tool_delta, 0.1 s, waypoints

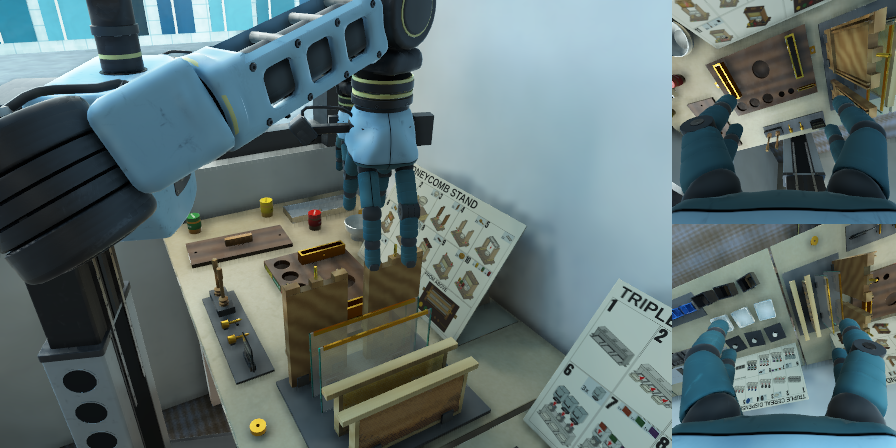R 44 250 458, 0 100 0, -15 0 99, 112, tips 19 -66 131, 19 66 131, -19 66 131, -19 -66 131. L 33 370 893, -1 100 0, 13 0 -99, 100, tips 19 59 132, 19 -57 132, -19 -57 132, -19 58 132. Base. Camera 717, 0 48 88, 100 0 0

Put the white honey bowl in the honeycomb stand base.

R499500500500500500500 L521393574500501498504t500501499i500497499m500497499r500503499 B501500500
